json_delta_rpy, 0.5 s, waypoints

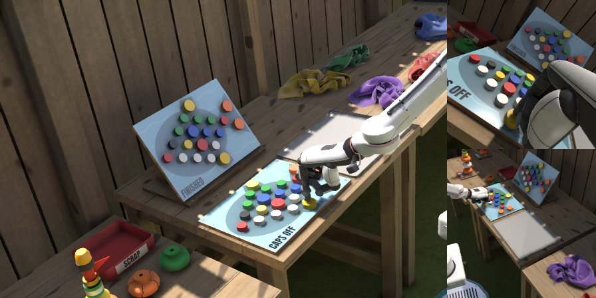R 426 431 866, 23 17 -96, 91 32 27, 0, tips 30 62 114, 24 69 177, 9 62 105, -14 57 94, -31 55 85. Base. Camera -575 1289 1764, 75 -46 -47, -58 -80 -16

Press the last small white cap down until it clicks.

{"arm": {"position": {"x": 49.6, "y": 11.1, "z": -9.8}, "rotation": {"roll": -0.1, "pitch": 0.0, "yaw": -2.0}, "thumb": {"thumb_x": 0.0, "thumb_y": 0.1, "thumb_z": 0.1}, "index": {"index_x": 0.0, "index_y": -1.0, "index_z": 0.0}, "middle": {"middle_x": -0.1, "middle_y": -0.1, "middle_z": 0.4}, "ring": {"ring_x": -0.3, "ring_y": 0.8, "ring_z": -0.2}, "little": {"little_x": 0.1, "little_y": 0.0, "little_z": -0.1}}, "base": {"forward": 0.2, "left": 0.0, "turn_left": 0.0}}
